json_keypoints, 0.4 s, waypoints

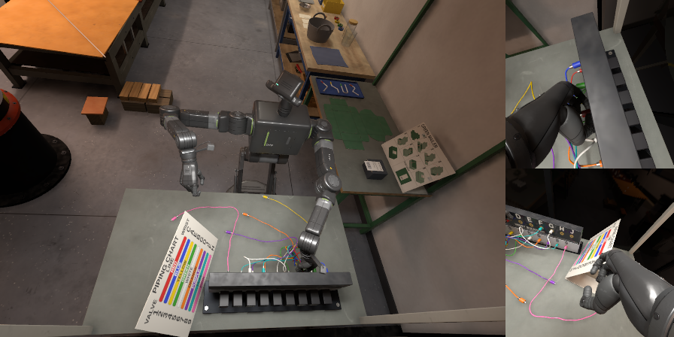R 372 -372 1164, 7 36 -93, 98 -17 1, 15, tips 17 26 106, 17 68 108, 7 43 74, -10 40 66, -22 39 60. L 678 83 998, 38 -35 -85, 16 -88 44, 1, tips 14 -35 106, 18 -57 109, 7 -45 62, -10 -43 56, -22 -42 51. Base. Camera 865 -300 2057, -56 14 -81, 3 99 15
{"right": {"points": [363.3, -414.4, 1275.5, 354.7, -368.7, 1163.5, 388.7, -374.7, 1163.8], "thumb": [17.0, 26.1, 106.2], "index": [17.3, 68.0, 108.0], "middle": [6.7, 43.2, 73.8], "ring": [-10.0, 40.5, 66.5], "little": [-21.6, 38.7, 59.8]}, "left": {"points": [631.6, 125.5, 1100.4, 679.5, 73.9, 1002.7, 676.0, 92.4, 993.5], "thumb": [14.1, -35.1, 105.7], "index": [18.2, -57.3, 109.2], "middle": [6.7, -45.0, 62.4], "ring": [-10.2, -43.2, 55.5], "little": [-22.0, -41.6, 50.6]}, "base": [0.0, 0.0, 0.000]}

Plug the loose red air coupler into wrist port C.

{"right": {"points": [367.4, -414.5, 1274.1, 358.4, -368.7, 1162.2, 392.6, -374.8, 1162.4], "thumb": [17.0, 26.0, 106.2], "index": [17.4, 68.6, 107.7], "middle": [6.7, 43.6, 73.1], "ring": [-10.1, 40.6, 65.9], "little": [-21.4, 38.6, 59.7]}, "left": {"points": [628.4, 126.6, 1099.6, 675.5, 74.7, 1001.8, 672.6, 92.4, 993.0], "thumb": [20.1, -50.8, 96.8], "index": [22.7, -39.0, 97.0], "ring": [-10.6, -42.7, 56.0], "little": [-21.4, -41.7, 51.3]}, "base": [0.4, 0.0, 0.000]}
